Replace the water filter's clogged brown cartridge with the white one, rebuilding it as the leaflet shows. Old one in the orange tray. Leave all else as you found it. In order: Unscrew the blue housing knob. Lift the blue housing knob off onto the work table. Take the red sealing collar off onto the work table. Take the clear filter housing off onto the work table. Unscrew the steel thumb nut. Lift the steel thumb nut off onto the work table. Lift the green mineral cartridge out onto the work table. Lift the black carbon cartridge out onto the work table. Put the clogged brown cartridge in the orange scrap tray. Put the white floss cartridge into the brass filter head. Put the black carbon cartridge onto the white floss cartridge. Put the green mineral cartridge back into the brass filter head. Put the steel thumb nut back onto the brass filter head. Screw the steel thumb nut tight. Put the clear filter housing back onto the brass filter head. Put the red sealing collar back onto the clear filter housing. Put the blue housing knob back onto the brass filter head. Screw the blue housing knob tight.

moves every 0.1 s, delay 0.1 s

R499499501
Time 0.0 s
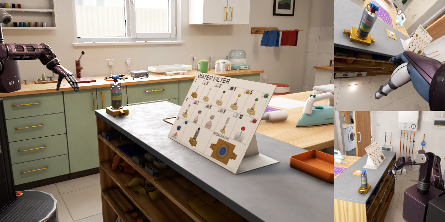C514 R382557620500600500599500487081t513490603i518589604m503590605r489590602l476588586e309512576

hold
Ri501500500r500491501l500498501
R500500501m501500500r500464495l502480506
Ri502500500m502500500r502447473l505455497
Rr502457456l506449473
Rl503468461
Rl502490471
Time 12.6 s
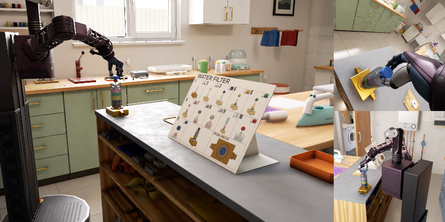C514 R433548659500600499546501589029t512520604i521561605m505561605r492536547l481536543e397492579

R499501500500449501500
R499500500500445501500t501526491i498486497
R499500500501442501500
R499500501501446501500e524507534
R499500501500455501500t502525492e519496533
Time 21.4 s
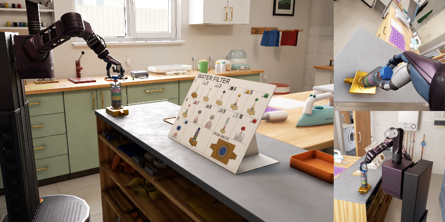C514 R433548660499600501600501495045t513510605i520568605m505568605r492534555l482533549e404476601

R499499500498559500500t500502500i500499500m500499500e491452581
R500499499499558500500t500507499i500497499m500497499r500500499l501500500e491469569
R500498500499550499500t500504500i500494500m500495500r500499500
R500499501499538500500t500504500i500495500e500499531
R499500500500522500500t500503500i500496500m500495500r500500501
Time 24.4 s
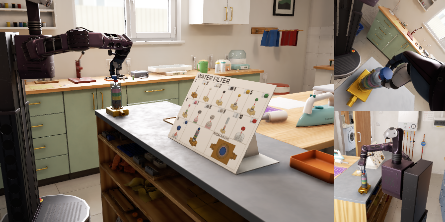C514 R433548659500600501444499583034t511515605i520562606m505562605r491535547l482536543e407500591

R499500501t502494500r500499505l501497503
Rt501496500m500503500l500499503
Rt501499500l500498504
R499499500500509500500r500500502l500499503
R499499501500522500500r500500502l501499503
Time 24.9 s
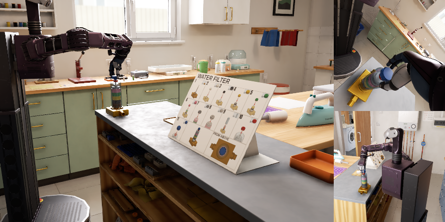C514 R433548659499600500445500583046t512510605i520568606m505568605r491534552l481533547e407500590

R499500501499537499500
R499499500499548499500r500500502e478486474
R498499501500551499500l500500501
R498499501501549500500
R498499502500546500500e486475494
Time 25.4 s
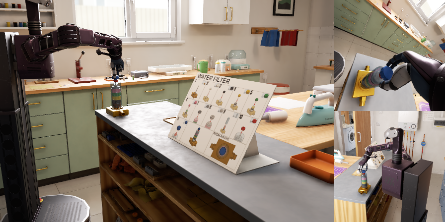C514 R433548659500600499514501599046t513510605i520568606m505568605r491534555l482533550e398493580

R499499502500543500500e492482498
R499500502500542500500e499498499
R500500501500546500500e507507505
R501499500500551500500
R501499502500554499500
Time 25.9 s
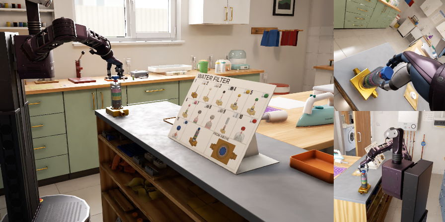C514 R433548659499600499580501560046t513510605i520568606m505568605r491534555l482533550e399490582

R500499503500556499500e518470544
R499500503500557500500e512450560
R499499501499559500500e504442572
R500499500498559500500t500510500i500491500m501491500e496448578
R500498500498559499500t500504500i500498500m500498500e489457579
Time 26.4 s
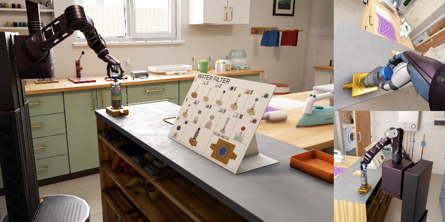C514 R433548660499600500594501466045t513510605i520568606m505568605r491534555l482533550e403469612

R500498500499555499500t500502500i500498500m500498500e488471569
R499498501499546499500t500504500i500499500m500495500e493488547
R500499501500532500500i500499500m500495500
R500500500500516500500t500505500m500495500
R500500500500500500500t501504499i500497499m500498499
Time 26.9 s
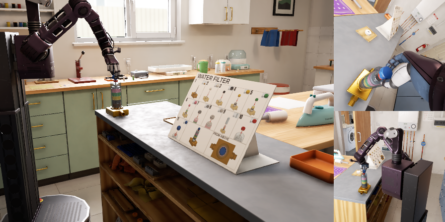C514 R433548660500600500543500410033t512516605i520564606m505561606r491534555l482533550e401462633

R499500500500484500500t503511498i499494499m500496499r500500498l500501498
R499500500500469500500t503518496i499491499m500494498l501500498e494492485
R500500500500456500500t502517496i499493499m500493498r500500497l501500498e494494471
R500500501500447500500t501518495i499492498m500492497l501500498e497501455
R499500501500443501500r500500498e503518435
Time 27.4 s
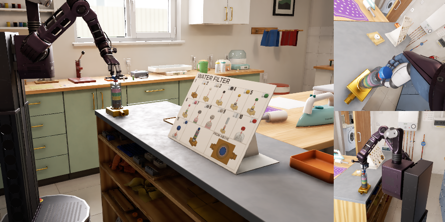C514 R433548659500600500580500439030t513518604i520561605m505560605r492534553l482533548e399461621

R499500502501442501500r500500498l500500498e506538422
R500499502501443500500t500516496i499490498r500500498l500500498e502553418
R499499502501443500500t500514497i500491499m500492498r500500498e494553429
R499499502500444500500t500511498i500493499m500494499r500500498l500501498e489546445
R498500502500446500500r500501498
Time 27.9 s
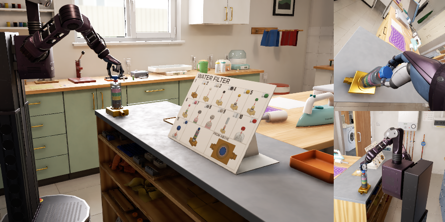C514 R433548659499600500593501536030t512519604i520561605m505560605r492534550l482533545e398483586

R498500501500451500500t501513497m500493498
R498500501500454500500t501515497i499492499m500492498r500501499l500501499
R498500501500456500500t502517496i499491498m500491497r500501499e501513495
R498500501501456500500
R498499501501455500500r500501499
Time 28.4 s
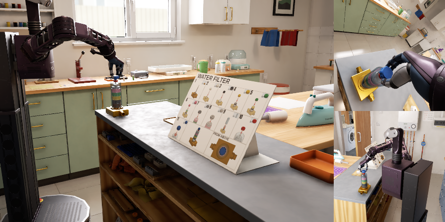C514 R434548659499600499537501593029t512519604i520561605m504560605r492535548l482535543e397491580

R498499501500451500500e517520513
R497500501500447500500
R497499501501451500500
R497499501501461500500t501513497i499493499m501494498e517507523
R497499501500477500500t501505499i500497499m500498499
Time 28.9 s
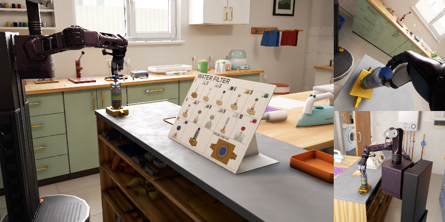C514 R434548659499600500456499590029t512519604i520561605m504560605r492536547l482535543e406499589

R497499501499490499500t500499500i500501500m500501500
Rt500498500i500503500m500503500
Rt500496500i500506500m500505500
Rt501493500i500506500m500508500r500498502l500499503
R499500501m501505500r500498505
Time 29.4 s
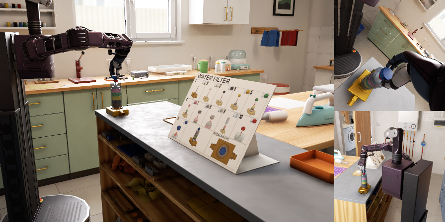C514 R433547659500600500444500583038t511514605i520565605m504564605r492536547l482535543e407499591

Rt501497500r500498505l501498503
R499500501500501500500r500500503l501499503
R499500501500511500500r500500502l500499503
R499500501500524500500t500501500r500500502l500500502
R498499500500540500500e481491475
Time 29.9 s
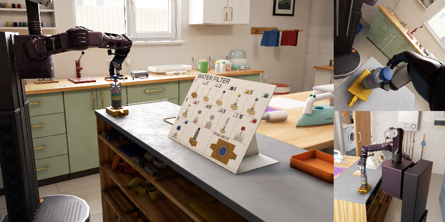C514 R434548660499600500452500588045t512510605i520568605m505568605r492534553l482533548e406499588

R498499500500550500500r500500502l500500501
R498499501500551499500l500500501
R498499502500548500500e482475488
R499499502500545500500
R499499501500543500500e492482500
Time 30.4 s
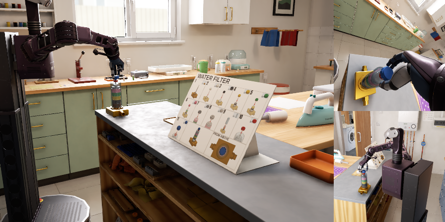C514 R433548659500600499532501595045t513511605i520568605m505568605r492533555l482533550e396488581

R499499501500542500500e499500499
R500499501500545500500e508511504
R501499501500552500500
R501499502500556499500e519489530
R500499503500558499500e518470546
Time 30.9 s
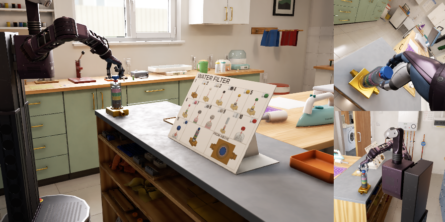C514 R433548659499600500591501542045t513511605i520568605m505568605r492533555l482533550e401487587

R499500503499558499500e514457560
R499500501499558500500e504448572
R500499500499559500500t500510500i500490500m500490500e495448578
R500498500499558500500t500505500i500497500m500498500e487457578
R500498500499553499500i500497500m500497500e488474565
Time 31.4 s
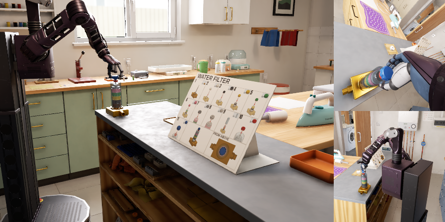C514 R433548659499600500583501445036t512515605i520564605m505563605r492533555l482533550e402464621

R499498501499543499500t500504500i500501500
R499499501500528500500m500499500
R500500500500513500500t500501500i499500500
R500500499500497500500t501505499i499496500m500497500
R500500500500482500500t502512497i499493499m500495498r500500498l501500498e496495493
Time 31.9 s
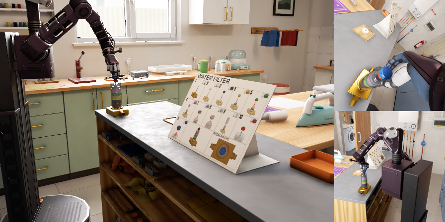C514 R433547659500600500544500410035t511516605i520564605m505563605r492533555l482533550e401462632

R500500501500466500500t503518496i500492499m500493498
R499499500500453500500t502516496r500500497
R499500500500445500500t501517496i499492498m500493498l501500498e498505450
R499500501500443501500t501514497r500500498e504524432
R500500501501444501500t500516496i499491498r500500498l500500498e506543421
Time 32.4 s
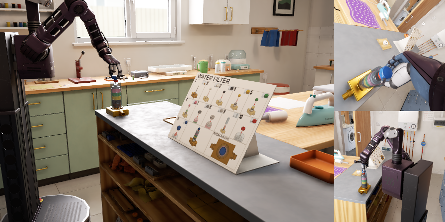C514 R433548659499600499592500461030t513519604i520562605m505561605r492533552l483533547e400464612

R500500501501443500500r500500498l500500498e501556420
R499499501501445499500t500514497i500492499r500500498e492549434
R499499501500446500500t500516496i499491498r500500498l500501498
R499500502500449500500
R498500502500452500500r499501498
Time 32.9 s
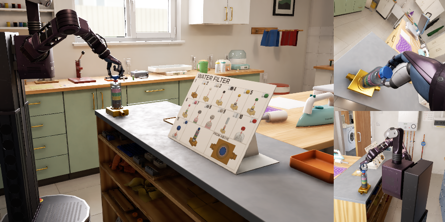C514 R433548659499600499583501555029t512519604i520562605m505561605r492533549l482533544e396483583

R498499501500456500500l500501499e497516488
R499499501500457500500
R499500501501455500500
R498499501501453500500t502516496r500501499
R498499501500448500500
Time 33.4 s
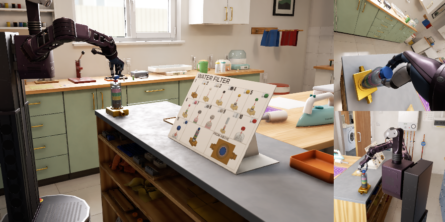C514 R434548659499600500520501598029t511519604i520561605m505561605r491534548l482534543e399494581

R498499502500446500500e522516523
R497499502501454500500
R497499501501465500500t501511498i499494499m500495499r500501500
R497499501500480499500t500503500i500498500m500499500r500501500
Rt500499500i500502500m500502500r500499500
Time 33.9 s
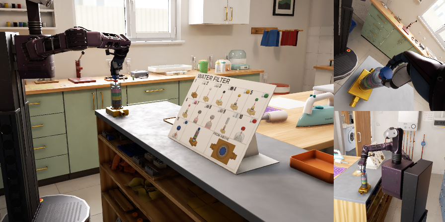C514 R434547659499600500447499585030t511518604i519561605m505561605r492535547l482535543e407500591

Rt500497500i500504500m500504500r500499500
Rt500495500i500506500m500506500
Rt502494499m500506500r500500502l500498502
Rt502495500m500503500r500499505l500499504
R499500501500500500500t501498500r500499504
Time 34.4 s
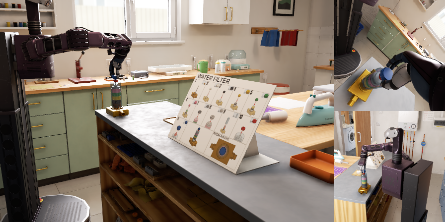C514 R433547659500600500445500583043t512512604i520567605m505568605r492534548l482533544e407500591

R499500501500503500500l500500502
R499499501500513500500r500501503l500500501e493497490
R499499500500527500500l500500501
R499499500499542500500r500501503l500500501e480488475
R498500500499551500500r500500502l500500501
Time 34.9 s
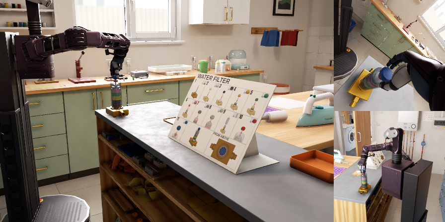C514 R434548659499600500468500595045t512510604i520567605m505568605r492534554l482533547e403497585

R498499501500551499500l500500501e478475482
R498499502500547499500l501500502
R499499502500544500500
R499499502500543500500e494488498
R499499501500542500500e502506499
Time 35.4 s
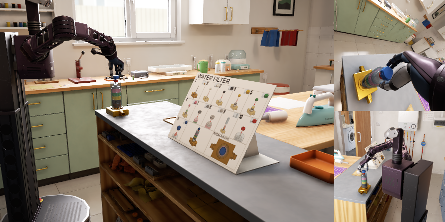C514 R433548659499600499549501587045t512511604i520567605m505568605r492534555l482533550e396486581

R500499501501546500500e509512504
R501499501501552499500
R501499502500557499500e519483535
R500499503499559499500e517462553
R500500503499558500500e509448567
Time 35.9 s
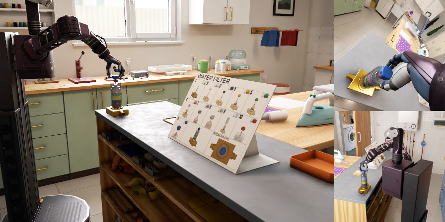C514 R433547659499600500598501518045t512511604i520567605m505568605r492534555l482533550e403481593

R499500501499559500500t500503500i500498500m500498500e500445576
R499499500499559500500t500510500i500495500m500490500e491451579
R500498499499559499500t500505500e490466573
R500498500499551499500t500505500i500495500m500496500
R499499501499541500500t500501500i500496500m500502500e500498534
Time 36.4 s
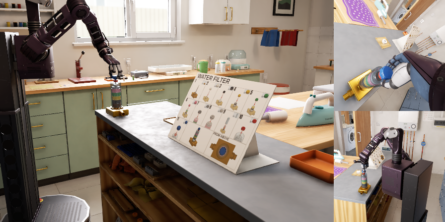C514 R433547659500600500567500426033t512516605i520563605m505561605r492534555l482533550e401462628

R499500501500525500500t501500500i500496500
R500499501500510500500t502505499i500499500m500497499
R499499501500493500500t503512497i499496499m500492498r500500498l500500498
R499500501500478500500t503515497i499495499m500492498e495494491
R500499500500463500500t502512498m500495499r500500497
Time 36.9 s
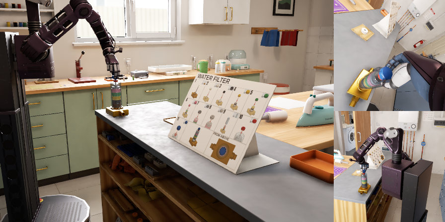C514 R433547659500600500549500413031t512517604i520562605m505560605r492534554l482533549e401462631

R500499500500451500500l500500498
R500500501500445501500t500513497i500494499m500495499r500500498e499507447
R499500502501443501500t500515497i500493499m500494499r500500498l501500498e505527428
R499500502501442500500m500493498r500500498l501501498e506547417
R499499501501443500500r500500498e499555422
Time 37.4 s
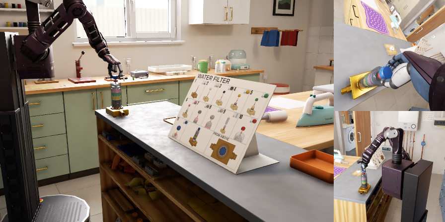C514 R433547659499600500599501484030t513519604i520562605m504560605r492534551l483533546e401470602

R499499502500444500500t501515496i499492498r500500498l500500498e492552435
R499500502500446500500t500513497m501493498r500500498l500500498
R498500502500449500500t500509498i499494499m501495499r500501498
R498500502501453500500t500510498l500501499
R498500501501456500500t501513497i499493499m500493498e496509491
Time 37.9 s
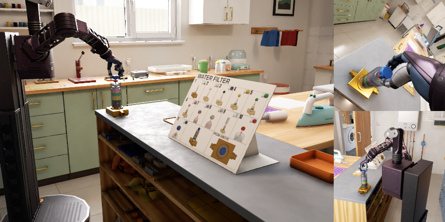C514 R434547659499600499571501571030t511518604i520562605m505560605r492534548l482534543e396486581

R498500501500456500500t502515496i499492498m500492497r499501499
R498500501500456500500l500501500
R498499501500453500500
R497499501500448500500t502515497m501493498r500501499e519521515
R497499501501447500500
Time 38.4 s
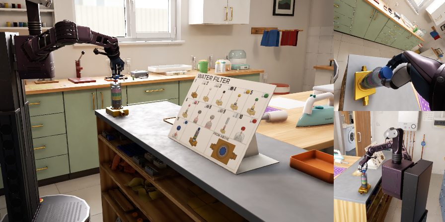C514 R434547659500600499500501600029t512519604i520561605m504560605r491536547l482536543e401496583

R497499501501454500500
R497499501500467500500t501510498i500495499m500495499e515506521
R496499501499482500500t500502500i500499500m500499500
R497499500499493500500t500499500i500502500m500502500
Rt500497500i500504500m500504500
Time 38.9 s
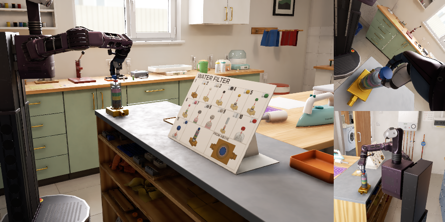C514 R434547660499600500444499583032t511517605i520561605m505560605r492536547l482536543e407499591

Rt501494500i500507500m500506500r500499501l500500501
Rt502494500i500504500m500506500r500500503l500498502
Ri500503500r500499503l501497503
Rt501499500r500499506l500499503
Rl500500502
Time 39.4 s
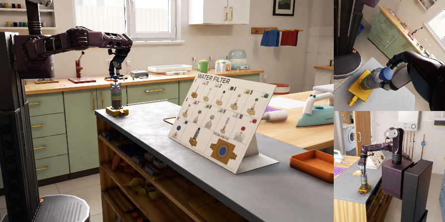C514 R434547659499600500444500583045t513510604i520567605m505568605r492535550l482533545e408499592

R498500501500509500500r500500503l500500501
R498500501500521500500r500500502l500500501
R499499501500536499500l500500501e483491477
R499499500499548499500l500500501
R498499501500552499500r500499501l500500501e477479478
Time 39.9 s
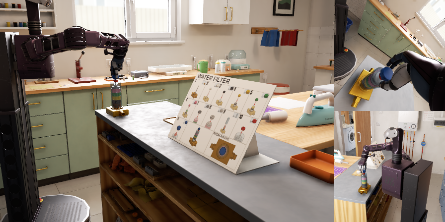C514 R434547659500600499477501597045t513511604i520568605m505568605r492535555l482534547e402496584

R498499501500549500500l500500501
R499499502500547500500l501499502
R499499502500544500500e491480499
R498500502500542500500e498496500
R499500501500544500500e506509502
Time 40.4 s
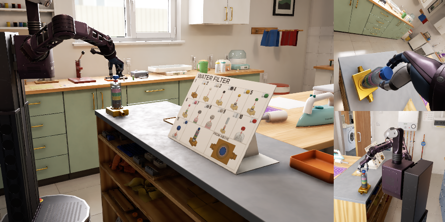C514 R433547659499600499556501583045t513511604i520568605m505568605r492534556l482533550e396486581

R501499501500551499500
R501498502500556499500e518489528
R500499503500558499500e519475544
R500500503500558499500e513457559
R500500501499558499500e504447571
